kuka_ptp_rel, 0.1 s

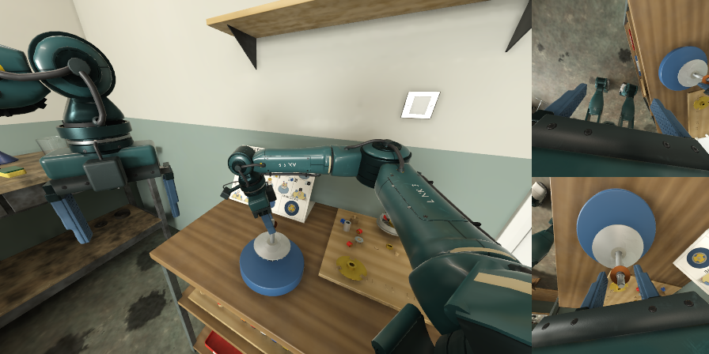R joints 104 42 -103 94 -84 105 -16, 463 -265 173, -14 -30 -94, 92 -40 -1, 46. L joints 122 17 -93 87 -59 98 -108, 416 24 333, 0 0 -100, 0 -100 0, 110. Torso joints 315. Base. Head -30 25. Camera 109 -46 516, 79 -45 -42, -50 -87 0

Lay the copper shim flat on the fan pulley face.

R: PTP_REL {A1 0.02, A2 0.03, A3 -0.06, A4 0.34, A5 -0.21, A6 -0.06, A7 0.22}
R: GRIP(38.8)
